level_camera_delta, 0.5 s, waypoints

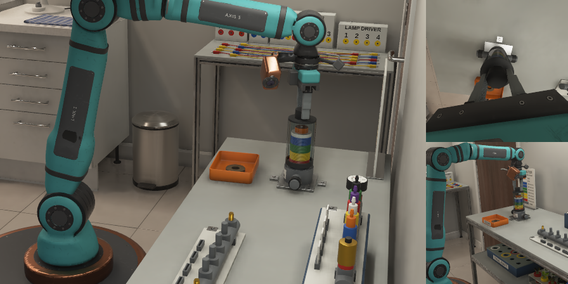R 254 563 1803, 0 100 0, 14 0 -99, 41. Camera 767, 1 34 94, 100 -2 0

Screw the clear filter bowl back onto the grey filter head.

R500502499500479500511
